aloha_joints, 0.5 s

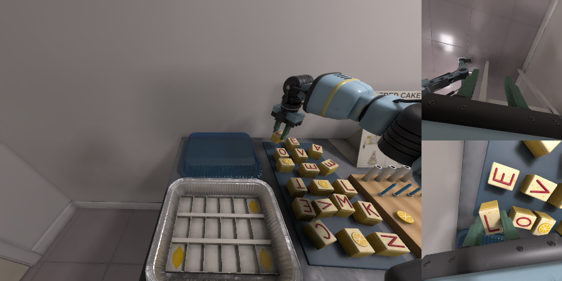R joints 129 39 -101 52 -82 88 -94, 660 -403 85, 1 0 -100, -96 -27 -1, 33. L joints 127 85 -75 131 104 -104 -54, 353 382 159, 1 -1 -100, 98 -19 1, 50. Torso joints 335. Base. Head -10 38. Camera 222 -16 448, 77 -14 -62, -18 -98 0
[2.224, 1.489, -1.310, 2.286, 1.814, -1.823, -0.935, 0.45, 2.255, 0.683, -1.759, 0.904, -1.425, 1.537, -1.637, 0.30, 0.335, 0.000, 0.000, 0.000, -0.182, 0.669]

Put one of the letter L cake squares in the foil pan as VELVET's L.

[2.193, 1.487, -1.277, 2.285, 1.814, -1.827, -0.934, 0.45, 2.372, 0.807, -1.766, 1.473, -1.408, 1.568, -1.342, 0.30, 0.335, 0.000, 0.000, 0.000, -0.182, 0.669]
